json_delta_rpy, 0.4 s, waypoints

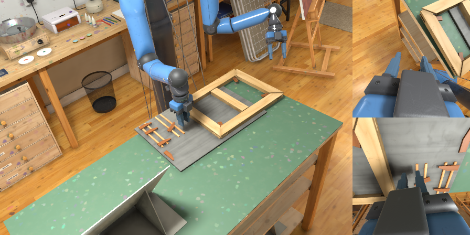R 457 -260 64, 0 0 -100, 17 -98 0, 24. L 419 355 95, 50 -35 -79, -58 -82 0, 55. Base. Camera 1387 -829 1028, -66 38 -65, 58 81 -11

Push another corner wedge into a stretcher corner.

{"right": {"position": {"x": -20.8, "y": -46.5, "z": 0.0}, "rotation": {"roll": 0.1, "pitch": 0.0, "yaw": -50.5}}, "left": {"position": {"x": 0.1, "y": 0.1, "z": -0.1}}, "base": {"forward": -0.1, "left": 0.4, "turn_left": 0.0}}
